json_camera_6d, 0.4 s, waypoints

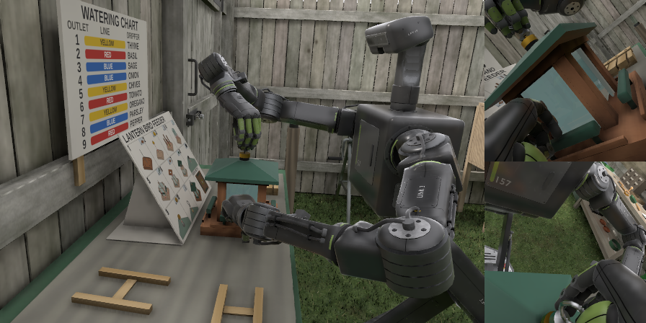R 10 -46 1000, -1 97 25, 76 17 -62, 17, tips 15 29 125, 21 61 125, 5 63 125, -12 56 122, -28 61 109. L -5 162 948, -19 64 74, 21 77 -61, 25, tips 16 -19 107, 16 -75 107, 6 -43 74, -10 -40 66, -21 -39 60. Base. Camera 1271, 4 -96 -26
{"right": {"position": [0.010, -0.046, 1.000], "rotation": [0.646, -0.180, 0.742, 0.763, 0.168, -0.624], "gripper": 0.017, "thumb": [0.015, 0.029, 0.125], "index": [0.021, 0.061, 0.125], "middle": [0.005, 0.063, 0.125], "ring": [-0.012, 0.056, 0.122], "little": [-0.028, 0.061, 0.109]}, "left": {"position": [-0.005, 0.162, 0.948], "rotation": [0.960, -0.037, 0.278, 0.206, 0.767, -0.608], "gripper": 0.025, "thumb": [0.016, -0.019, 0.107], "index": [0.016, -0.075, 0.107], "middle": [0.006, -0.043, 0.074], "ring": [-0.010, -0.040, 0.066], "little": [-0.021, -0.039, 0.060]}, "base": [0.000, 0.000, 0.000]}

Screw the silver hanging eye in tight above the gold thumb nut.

{"right": {"position": [0.009, -0.043, 1.001], "rotation": [0.647, -0.180, 0.741, 0.763, 0.167, -0.625], "gripper": 0.002, "thumb": [0.018, 0.040, 0.122], "index": [0.020, 0.053, 0.123], "middle": [0.004, 0.061, 0.125], "ring": [-0.012, 0.057, 0.122], "little": [-0.028, 0.061, 0.109]}, "left": {"position": [-0.004, 0.174, 0.949], "rotation": [0.961, -0.040, 0.275, 0.210, 0.754, -0.623], "gripper": 0.011, "thumb": [0.016, -0.019, 0.107], "index": [0.017, -0.063, 0.107], "middle": [0.006, -0.044, 0.075], "ring": [-0.010, -0.040, 0.066], "little": [-0.021, -0.039, 0.060]}, "base": [0.000, 0.000, 0.000]}
